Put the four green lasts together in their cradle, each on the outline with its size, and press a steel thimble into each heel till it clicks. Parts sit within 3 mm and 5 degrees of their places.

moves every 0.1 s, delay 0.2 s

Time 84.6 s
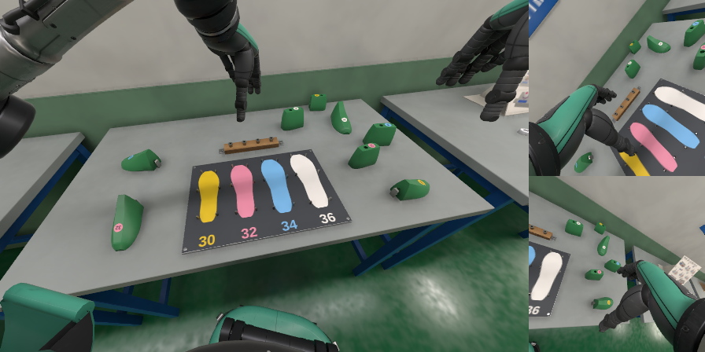C548 R576533317500600499520501598096t515488623i521606624m504606625r487607622l472604602e613490218 L492543338500600499480499402096t515512623i521394624m504394625r487393622l472396602e409525300

hold
R500496499 L500496499e501503501
R500488498e497486496 L500488499e506505502
R499479498501500500500e494474494 L500479499501500500500e509501502
R499473498e493469494 L499474498e510496501
R499472499e493470496 L499472498e512495501
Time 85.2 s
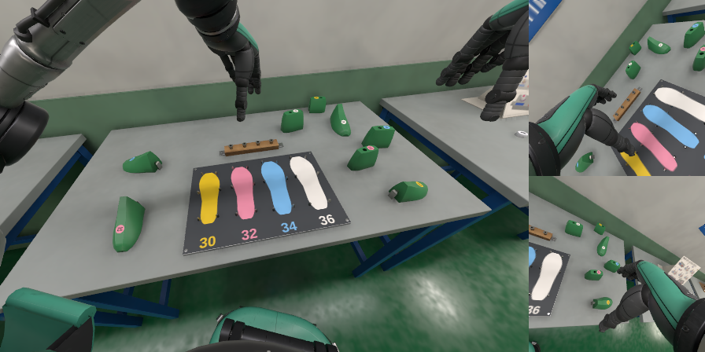C548 R576532318500600499520501598096t515488623i521606624m504606625r487607622l472604602e613491219 L493542339500600499480499402096t515512623i521394624m504394625r487393622l472396602e410529301

R500476500e495473498 L500476500e511494500
R501480501e496474499 L500480502e510493499
R501483502e497475499 L501484502e509494498
R500488502499500500500e498477501 L500489501499500500500e508498497
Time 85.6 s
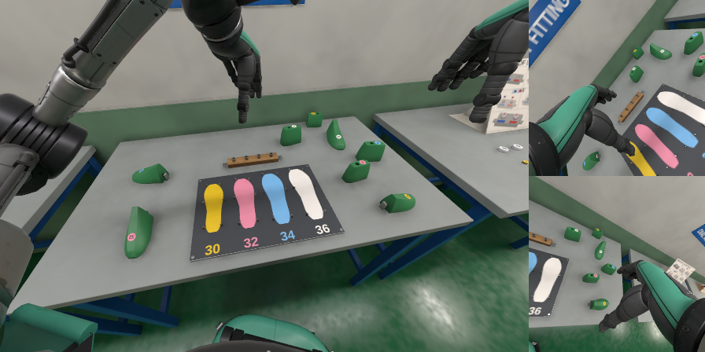C545 R577532322500600500520500598096t515488623i521606624m504606625r487607622l472604602e611490221 L494542343500600500480500402096t515512623i521394624m504394625r487393622l472396602e416538306

R500496501e499488502 L500497500e508505499
Re500497501 Le505506500
hold
hold
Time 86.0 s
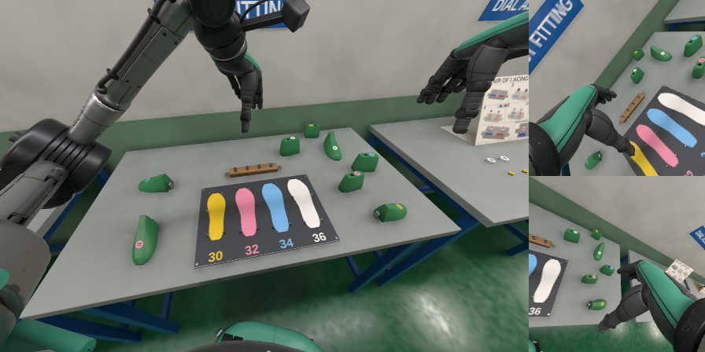C544 R578536325500600499520501598096t515488623i521606624m504606625r487607622l472604602e610488224 L494546346500600499480499402096t515512623i521394624m504394625r487393622l472396602e419544308

hold
hold
L499500500500499500500
L497502502500498499500
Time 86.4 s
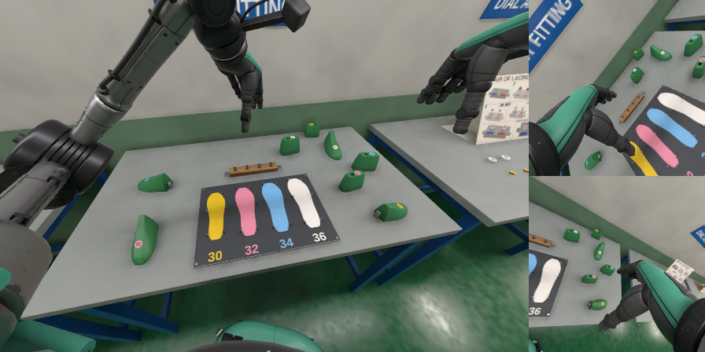C544 R577536325500600499520501598096t515488623i521606624m504606625r487607622l472604602e610488224 L494546346500600499480499402096t515512623i521394624m504394625r487393622l472396602e420545308

L495505504499496497500e499511498
L492508505499494495500e498519496
L490512506499492494500e496523494
L486515508499490493500e495524492
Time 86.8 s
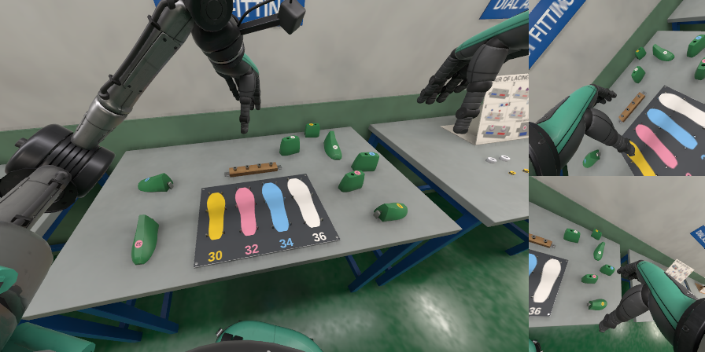C544 R577535325500600499520501598096t515488623i521606624m504606625r487607622l472604602e610489224 L493547347503600498484499401096t515512623i521394624m504394625r487393622l472396602e419547307

L481518509498487492500e494528490
L476521510497485491500e493531486
L472525510497483491500e492533483
L466527509498480492500e491533479
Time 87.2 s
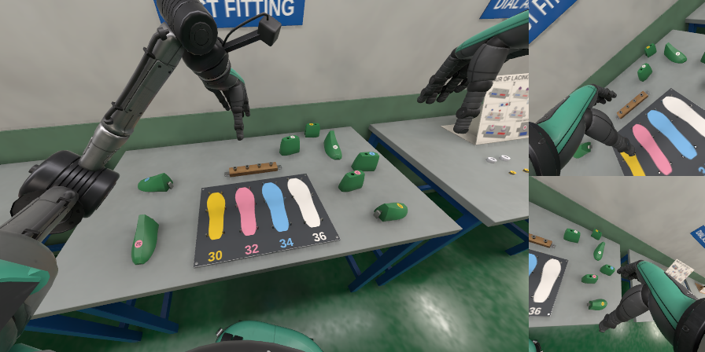C544 R577535325500600499520501598096t515488623i521606624m504606625r487607622l472604602e610488224 L487554350514599497499497400096t515512623i521394624m504394625r487393622l472396602e417557304

L460531508498478493500e490534475
L455532506497476494500e489533472
L449535503497475495500e488531469
L445535499498474497500e487529466
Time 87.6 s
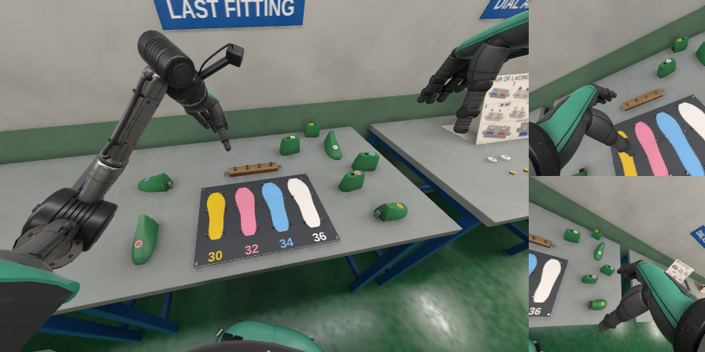C544 R577535325500600499520501598096t515488623i521606624m504606625r487607622l472604602e610489224 L475564354525597499524493403096t515512623i521394624m504394625r487393622l472396602e413571295

L441535495498473499500e487525463
L439533491498473500500e487520463
L439530486498473502500e487516462
L440527483499474504500e487513464
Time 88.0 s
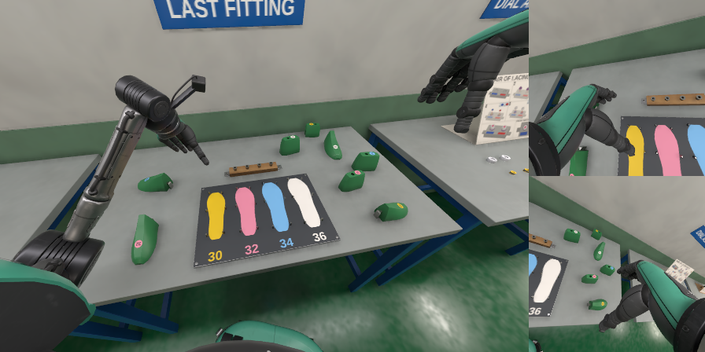C544 R577535325500600499520501598096t515488623i521606624m504606625r487607622l472604602e610489224 L450580354530595507560487421096t515512623i521394624m504394625r487393622l472396602e408583281

L443522481499476505500e488509465
L447519479499479506500e488506468
L452513479500481507500
L458511479500483507500
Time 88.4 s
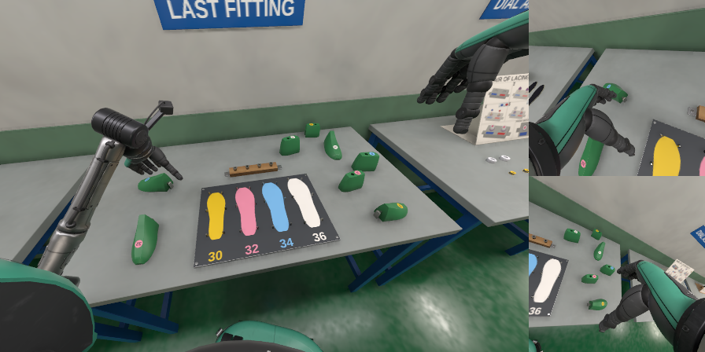C544 R577535325500600499520501598096t515488623i521606624m504606625r487607622l472604602e610489224 L425591348522596515584489448096t515512623i521394624m504394625r487393622l472396602e403589266

L465506482500486506500
L472504485500490505500
L480502489500493504500
L488501493500495503500
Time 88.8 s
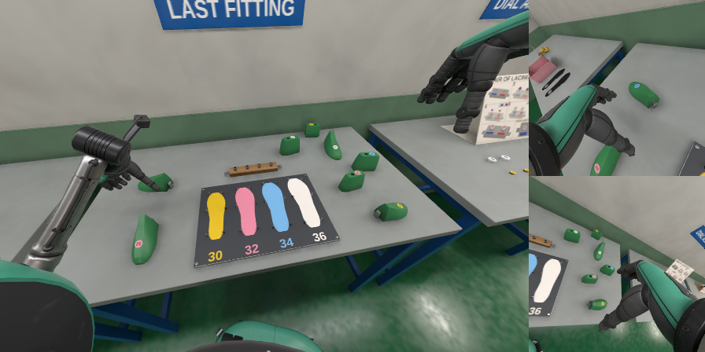C544 R577535325500600499520501598096t515488623i521606624m504606625r487607622l472604602e610489224 L409595341511597519594496466096t515512623i521394624m504394625r487393622l472396602e399590255

hold
hold
hold
L500500500
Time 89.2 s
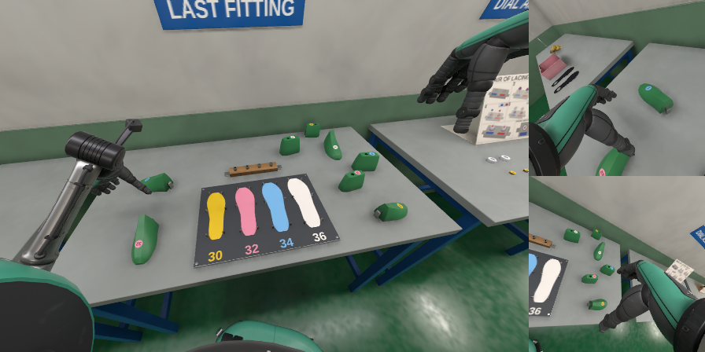C544 R577535325500600499520501598096t515488623i521606624m504606625r487607622l472604602e610489224 L403596337506598520596500473096t515512623i521394624m504394625r487393622l472396602e398590251

R503500500
R509500499501500499500
R518500499502500498500
R526501498502500498500
R533504497502500498500e515520490
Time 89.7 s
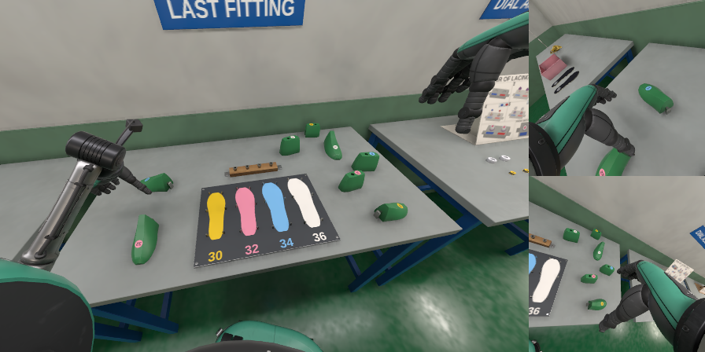C544 R579535325500600500520500598096t515488623i521606624m504606625r487607622l472604602e611489223 L403596337506598520596500473096t515512623i521394624m504394625r487393622l472396602e398590251

R539507496502501497500e518526489
R543510495503501496500e519531487
R546514494502500495500e519535486
R547520492502499495500e518540486
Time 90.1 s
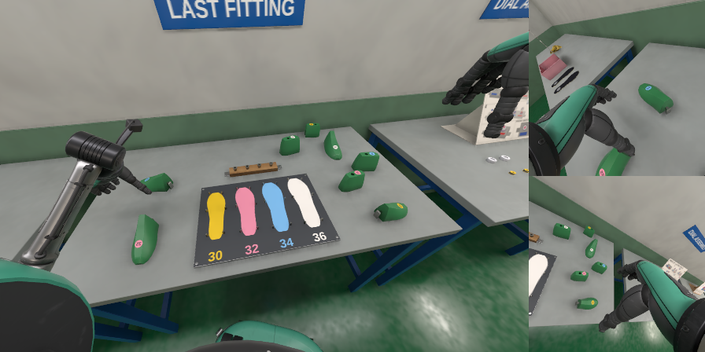C544 R592537324503600503520497598096t515488623i521606624m504606625r487607622l472604602e617497219 L403596337506598520596500473096t515512623i521394624m504394625r487393622l472396602e398590251

R547526491501500495500e517546486
R544533491500499494500e514549489
R540539492499498494500e511554492
R533544494498497495500
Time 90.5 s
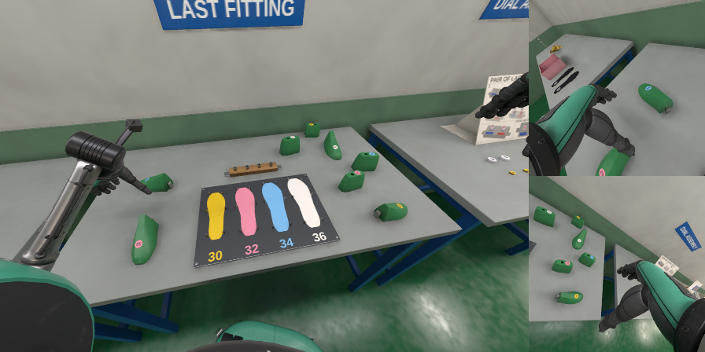C544 R611545321510599506519492598096t515488623i521606624m504606625r487607622l472604602e624514213 L403596337506598520596500473096t515512623i521394624m504394625r487393622l472396602e398590251

R526548496498497495500
R517551498498495494500e498560501
R507552501497494495500e493562506
R497551504497493495500e488560510
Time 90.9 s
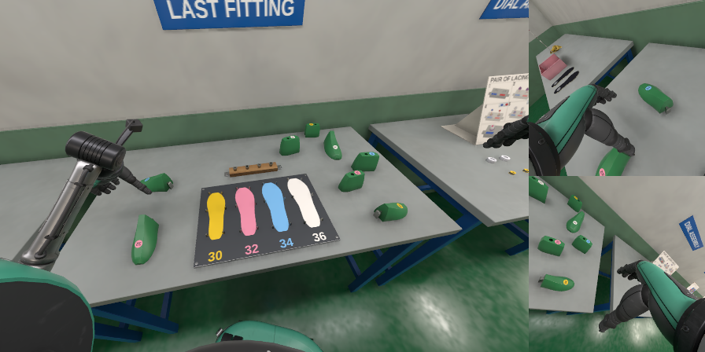C544 R626562318516599505515493599096t515488623i521606624m504606625r487607622l472604602e628537210 L403596337506598520596500473096t515512623i521394624m504394625r487393622l472396602e398590251

R489548508497492495500e483557514
R482545511497491495500e480553515
R476539513498491495500e477547518
R471534514498491496500e475543518
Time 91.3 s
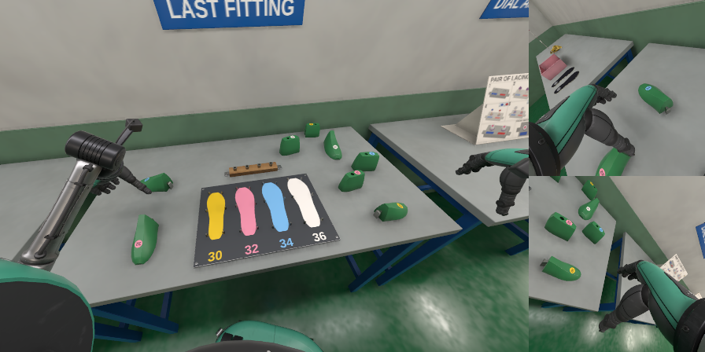C544 R626584319523597503505496600096t515488623i521606624m504606625r487607622l472604602e623562214 L403595337506598520596500473096t515512623i521394624m504394625r487393622l472396602e398590251

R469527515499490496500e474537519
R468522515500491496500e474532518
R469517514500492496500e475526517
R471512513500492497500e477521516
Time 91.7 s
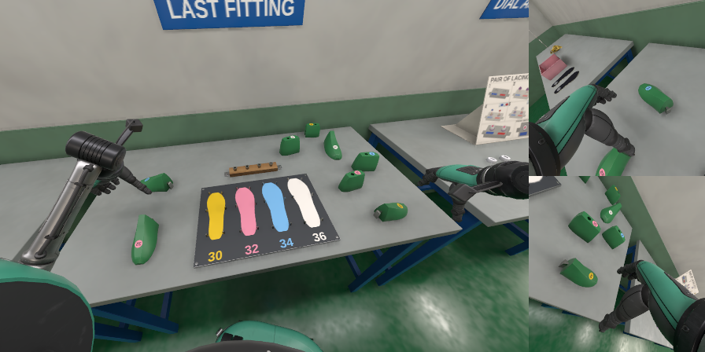C544 R615598325528596503491499600096t515488623i521606624m504606625r487607622l472604602e613580222 L403596337506598520596500473096t515512623i521394624m504394625r487393622l472396602e398590251

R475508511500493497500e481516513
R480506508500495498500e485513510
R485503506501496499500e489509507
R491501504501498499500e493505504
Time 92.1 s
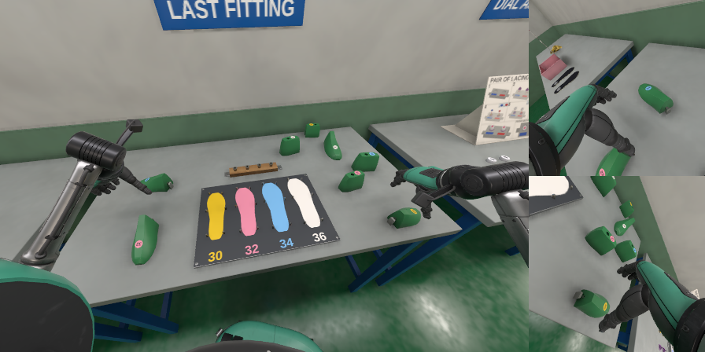C544 R604604331532594506480500598096t515488623i521606624m504606625r487607622l472604602e604590228 L403596337506598520596500473096t515512623i521394624m504394625r487393622l472396602e398590251

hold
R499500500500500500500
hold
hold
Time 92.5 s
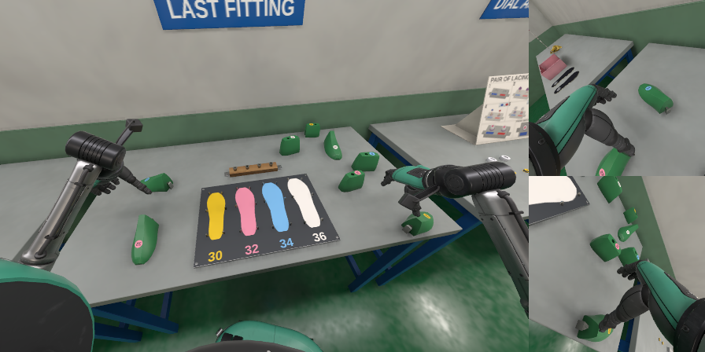C544 R599605333534594508476500597096t515488623i521606624m504606625r487607622l472604602e601592230 L403596337506598520596500473096t515512623i521394624m504394625r487393622l472396602e398590251

R501497500t500502501i500498501m500498500r500498500l500499501
R503494498500499500500t500507501i500493501m500492500r500492500l500495503
R511494492500497500500t500509501i500490501m500494500l500494503
R520498485500494500500t500509502i500495501m500496500r500493500l500494503
R528505478500491500500t500502500i500499500m500498500r500499500l501500500
